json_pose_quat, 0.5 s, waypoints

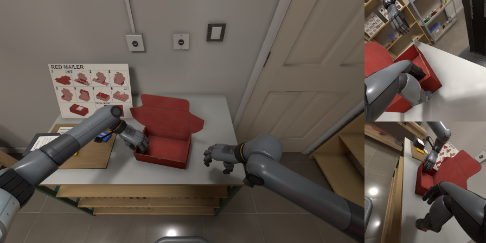R 391 -133 936, -1 -1 -100, 55 83 -1, 52, tips 16 13 123, 27 81 125, 6 81 125, -16 81 121. L 518 209 845, -1 0 -100, 21 98 0, 19, tips 16 -30 123, 25 -66 125, 6 -65 124, -14 -64 120. Base. Head 0 50. Camera 128 0 1516, 64 0 -77, 0 -100 0
{"right": {"position": [0.391, -0.133, 0.936], "rotation": [0.003, -0.290, -0.957, 0.004], "gripper": 0.052, "thumb": [0.016, 0.013, 0.123], "index": [0.027, 0.081, 0.125], "middle": [0.006, 0.081, 0.125], "ring": [-0.016, 0.081, 0.121]}, "left": {"position": [0.518, 0.209, 0.845], "rotation": [0.004, -0.108, -0.994, 0.000], "gripper": 0.019, "thumb": [0.016, -0.030, 0.123], "index": [0.025, -0.066, 0.125], "middle": [0.006, -0.065, 0.124], "ring": [-0.014, -0.064, 0.120]}, "base": [0.000, 0.000, 0.000], "head": [-0.001, 0.871]}

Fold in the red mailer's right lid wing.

{"right": {"index": [0.026, 0.080, 0.125], "middle": [0.006, 0.080, 0.125], "ring": [-0.015, 0.081, 0.121]}, "left": {"position": [0.493, 0.197, 0.919], "rotation": [0.007, -0.037, -0.999, -0.001], "gripper": 0.021, "thumb": [0.016, -0.029, 0.123], "index": [0.025, -0.066, 0.124], "middle": [0.006, -0.066, 0.125], "ring": [-0.014, -0.065, 0.121]}, "head": [-0.003, 0.870]}
